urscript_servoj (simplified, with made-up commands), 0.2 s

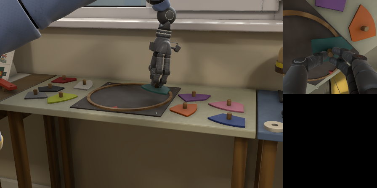R joints 121 28 -130 91 -70 38 -94, 794 -219 88, -21 4 -98, -48 -88 7, 6, tips 0 -17 177, 15 15 178, -15 8 177. Torso joints 592. Base. Camera -231 -1037 455, 72 63 -31, 65 -76 -2
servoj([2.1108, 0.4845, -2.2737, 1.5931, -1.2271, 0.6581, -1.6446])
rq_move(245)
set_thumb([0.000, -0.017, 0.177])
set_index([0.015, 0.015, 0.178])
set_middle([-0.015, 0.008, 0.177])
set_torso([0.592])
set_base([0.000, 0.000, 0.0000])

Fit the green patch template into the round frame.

servoj([2.1653, 0.4460, -2.3151, 1.7096, -1.1986, 0.6369, -1.8849])
rq_move(255)
set_thumb([0.000, -0.015, 0.175])
set_index([0.015, 0.010, 0.177])
